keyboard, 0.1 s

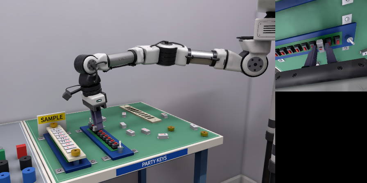R -144 322 881, 12 99 7, -51 0 86, 24. Base. Camera 1186, 0 22 98, 100 1 0

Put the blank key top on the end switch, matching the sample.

> d1 r8
